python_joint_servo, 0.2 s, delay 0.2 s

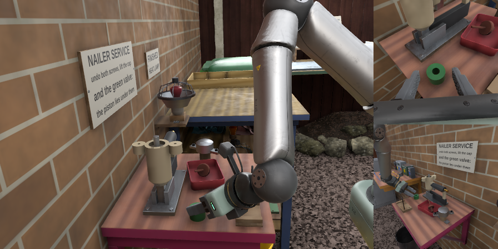R joints 17 42 51 134 -108 79 -28, 497 46 45, 63 -52 -58, -64 -76 0, 60. Torso joints 384. Camera 429 643 441, 15 -94 -32, -99 -13 -6
arm.servo_j([0.305, 0.739, 0.895, 2.343, -1.883, 1.378, -0.488])
arm.gripper.move(0.060)
torso.move(0.384)

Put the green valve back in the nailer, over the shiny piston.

arm.servo_j([0.307, 0.785, 0.843, 2.316, -1.949, 1.369, -0.479])
